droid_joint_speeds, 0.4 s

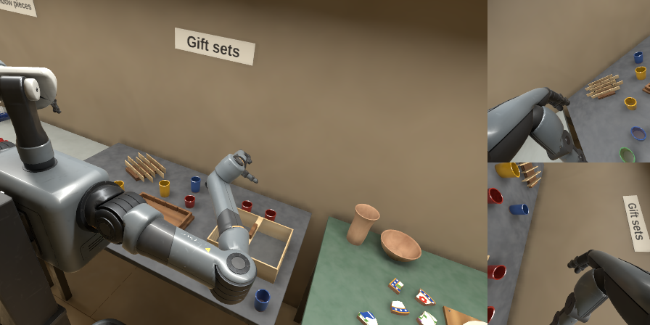R joints -8 80 2 132 29 -41 1, 576 -354 1142, 65 -45 -62, 67 72 18, 96, tips 17 -13 122, 29 106 123, 6 107 125, -13 41 67. L joints -14 64 58 130 83 -103 15, 372 476 1218, 0 0 -100, -100 0 0, 96, tips 17 13 122, 29 -106 123, 6 -107 125, -13 -40 67. Torso joints 705. Base. Camera -286 -624 1737, 80 27 -53, 39 -91 12

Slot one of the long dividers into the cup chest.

[0.14, -0.30, 0.26, -0.06, 0.86, -0.86, 0.43, 0.00, 0.000, 0.000, 0.000, 0.000, 0.000, 0.000, 0.000, 0.000, 0.000, 0.000, 0.000, 0.000, 0.00, 0.01, 0.00, 0.00, 0.00, 0.00, 0.00, 0.00, 0.000, 0.000, 0.000, 0.000, 0.000, 0.000, 0.000, 0.000, 0.000, 0.000, 0.000, 0.000, -0.002, 0.000, 0.000, 0.000]
